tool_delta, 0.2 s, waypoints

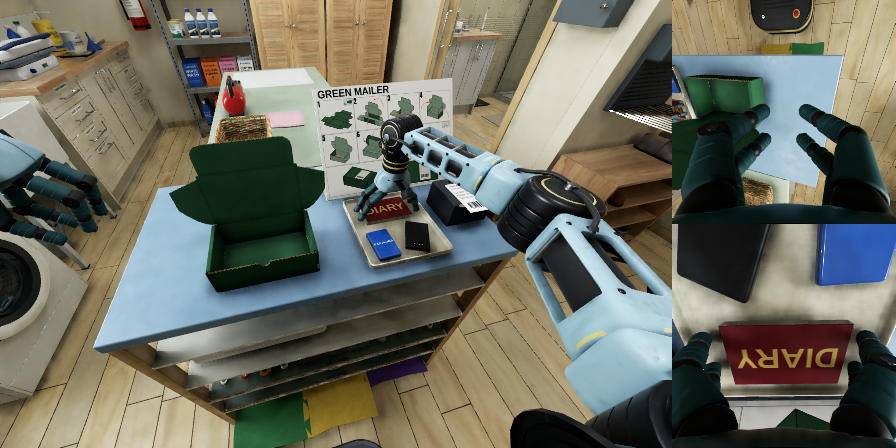R 140 455 525, 0 100 1, -97 0 -25, 112, tips 18 -79 123, 19 79 123, -19 80 123, -19 -79 123. L -375 252 264, 26 96 6, -93 27 -24, 29, tips 19 23 131, 19 -22 131, -19 -23 131, -19 22 131. Base. Camera 1352, 0 70 72, 100 0 0

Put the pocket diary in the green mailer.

R500500503500500500500t500500501i500500500m500500500r500500500 L500500500500500500501i500500500m500500500r500500500 B500500500
